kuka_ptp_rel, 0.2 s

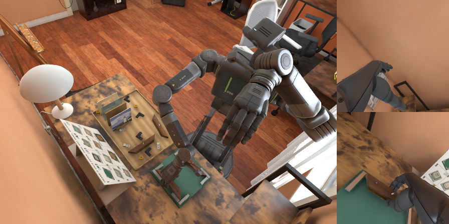R joints 80 19 -107 82 42 -67 97, 560 -70 60, -2 2 -100, 96 -26 -2, 24, tips 15 28 124, 23 66 125, 6 66 125, -10 42 56, -22 41 51. L joints 124 13 -66 72 49 -88 51, 569 39 710, 59 0 -81, -81 0 -59, 96, tips 15 12 123, 21 -106 124, 4 -106 125, -13 -107 122, -28 -104 102. Torso joints 321. Base. Camera 893 35 1145, -53 -27 -81, -56 82 8

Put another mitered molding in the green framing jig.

R: PTP_REL {A1 -1.22, A2 -0.36, A3 -0.20, A4 -1.03, A5 -1.04, A6 0.75, A7 0.34}
R: GRIP(8.9)
